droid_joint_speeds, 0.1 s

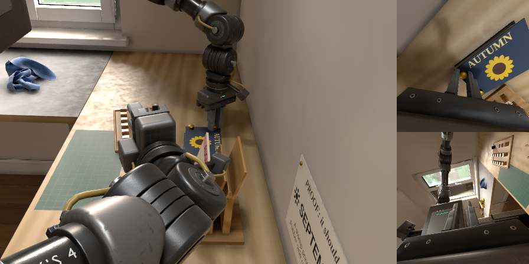R joints 61 50 -85 106 -22 53 -40, 392 -99 317, -40 92 0, 0 0 -100, 16. L joints 68 36 -95 73 -68 -11 74, 544 336 41, 0 0 -100, -78 -63 0, 17. Torso joints 814. Base. Camera 484 -581 602, 1 84 -54, 100 1 4

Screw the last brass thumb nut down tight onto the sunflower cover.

[0.00, 0.00, 0.00, 0.00, 0.00, 0.00, 0.00, 0.85, 0.15, -0.02, -0.33, 0.06, 0.18, 0.14, -1.85, 1.00, 0.000, 0.000, 0.000, 0.00]
